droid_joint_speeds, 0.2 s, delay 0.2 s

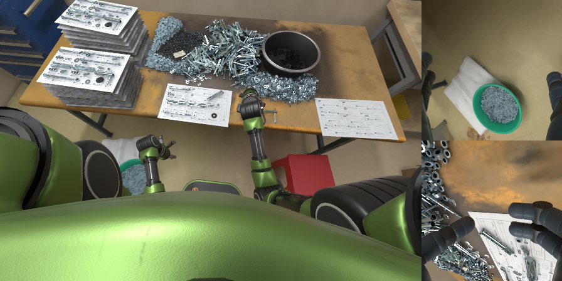R joints -16 0 108 -26 -46 -141, 603 -107 823, 46 11 -88, -88 22 -43, 34, tips 0 -26 129, 12 25 130, -12 25 130. L joints 24 -22 107 16 -94 14, 358 299 641, 48 14 -87, -62 -65 -45, 126, tips 0 75 145, 12 -74 147, -12 -74 147. Torso joints 553. Camera 87 6 1533, 36 4 -93, 11 -99 0

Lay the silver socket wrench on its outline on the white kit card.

[0.43, 0.29, -0.16, 0.48, -0.66, -0.69, 0.73, 0.000, 0.000, 0.000, 0.000, 0.000, 0.000, 0.000, 0.000, 0.000, 0.00, 0.00, 0.00, 0.00, 0.00, 0.00, 0.00, 0.000, 0.000, 0.000, 0.000, 0.000, 0.000, 0.000, 0.000, 0.000, 0.000]
